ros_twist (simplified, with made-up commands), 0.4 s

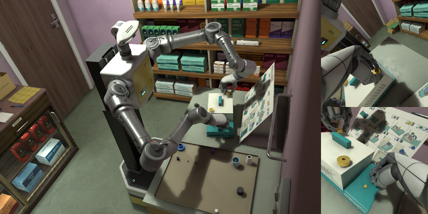R 566 -27 59, -5 29 -96, 90 43 9, 0, tips 18 46 133, 26 60 136, 6 56 131, -11 44 70. L 566 198 128, -1 -2 -100, 99 -11 0, 19, tips 16 -32 134, 26 -66 134, 7 -68 135, -11 -44 65. Base. Camera 831 -1061 1168, -39 65 -65, 91 37 -18

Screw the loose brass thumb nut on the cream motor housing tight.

right_twist: {linear: {x: 0.000, y: 0.000, z: 0.000}, angular: {x: 0.00, y: 0.00, z: 0.00}}
right_gripper: {position: 0.003}
right_thumb: {thumb_x: 0.000, thumb_y: 0.000, thumb_z: 0.000}
right_index: {index_x: 0.000, index_y: 0.000, index_z: 0.000}
right_middle: {middle_x: 0.000, middle_y: 0.000, middle_z: 0.000}
right_ring: {ring_x: 0.000, ring_y: 0.000, ring_z: 0.000}
left_twist: {linear: {x: 0.000, y: 0.003, z: 0.001}, angular: {x: 0.01, y: -0.01, z: 1.90}}
left_gripper: {position: 0.021}
left_thumb: {thumb_x: -0.001, thumb_y: 0.003, thumb_z: -0.002}
left_index: {index_x: 0.000, index_y: -0.003, index_z: 0.003}
left_middle: {middle_x: 0.001, middle_y: -0.005, middle_z: 0.001}
left_ring: {ring_x: 0.000, ring_y: 0.000, ring_z: 0.000}
cmd_vel: {linear: {x: 0.000, y: 0.000}, angular: {z: 0.000}}
